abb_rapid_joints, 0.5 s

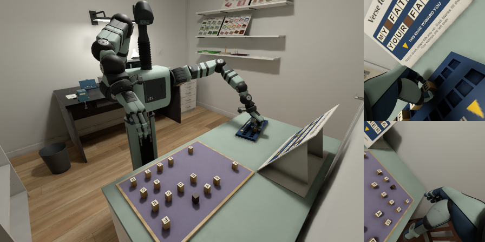R joints 165 -13 -38 115 -39 -18 -2, 482 -291 303, 0 0 -100, 100 0 0, 81, tips 13 -10 103, 18 89 104, 3 90 105, -11 90 102. L joints 124 65 26 91 27 7 -56, 533 461 34, -1 0 -100, -98 -18 0, 7, tips 13 -26 104, 13 -54 106, 5 -37 52, -8 -37 47. Torso joints 692. Base. Camera 924 -499 561, -67 59 -45, 66 75 -1
T_ROB_R: MoveAbsJ [164.6,-13.4,-37.8,114.6,-39.0,-18.3,-2.2], vmax, fine, tool0;
T_ROB_R: g_MoveTo 80.6;
T_ROB_R: Set_thumb [12.5,-10.3,103.3];
T_ROB_R: Set_index [17.8,89.0,104.3];
T_ROB_R: Set_middle [3.3,89.6,105.3];
T_ROB_R: Set_ring [-10.5,89.9,102.2];
T_ROB_L: MoveAbsJ [124.3,64.6,26.5,90.7,27.3,7.2,-56.2], vmax, fine, tool0;
T_ROB_L: g_MoveTo 6.9;
T_ROB_L: Set_thumb [12.6,-26.2,104.2];
T_ROB_L: Set_index [13.5,-54.1,105.6];
T_ROB_L: Set_middle [5.2,-37.4,52.4];
T_ROB_L: Set_ring [-8.5,-36.6,47.0];
Set_torso [691.8];
Set_base [0.0,0.0,0.0];

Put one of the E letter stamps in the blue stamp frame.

T_ROB_L: MoveAbsJ [125.4,64.9,26.3,91.2,28.1,7.1,-56.2], vmax, fine, tool0;
T_ROB_L: g_MoveTo 11.4;
T_ROB_L: Set_thumb [12.6,-22.4,104.4];
T_ROB_L: Set_index [13.4,-58.2,105.7];
T_ROB_L: Set_middle [5.2,-37.5,53.2];
